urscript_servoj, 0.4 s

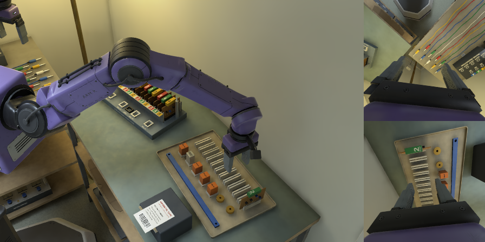R joints 154 44 -50 77 12 -62 -96, 310 -714 131, 0 0 -100, -80 60 0, 55. L joints 137 53 56 114 85 103 -161, 443 217 266, 0 0 -100, 0 100 0, 94. Torso joints 740. Base. Camera -435 -858 1018, 66 29 -69, 40 -91 0
servoj([2.6829, 0.7765, -0.8775, 1.3444, 0.2121, -1.0823, -1.6823]) # right
rq_move(107) # right
servoj([2.3995, 0.9215, 0.9777, 1.9845, 1.4796, 1.7990, -2.8049]) # left
rq_move(0) # left
set_torso([0.740])
set_base([0.000, 0.000, 0.0000])

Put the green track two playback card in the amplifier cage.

servoj([2.6455, 1.0014, -0.8850, 1.0158, 0.2256, -1.2352, -1.7342]) # right
servoj([2.3992, 0.9220, 0.9766, 1.9837, 1.4788, 1.7993, -2.8064]) # left
set_base([0.000, 0.000, -0.0003])
